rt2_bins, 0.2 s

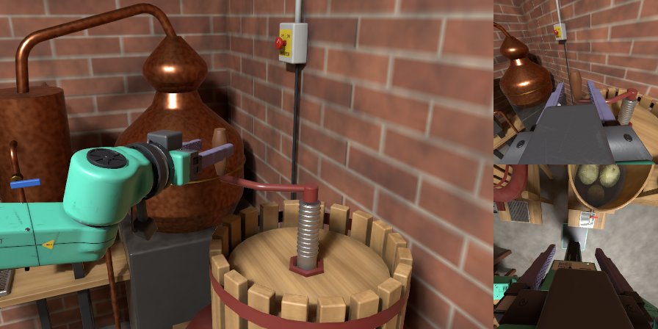R 333 14 1382, 0 0 -100, 0 -100 0, 80. L 514 679 1232, 74 66 -11, 67 -74 0, 46. Camera 339 90 1427, 35 87 -34, 93 -37 0

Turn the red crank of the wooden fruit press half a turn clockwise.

0 127 128 128 128 128 128 0 128 128 128 128 128 128 227
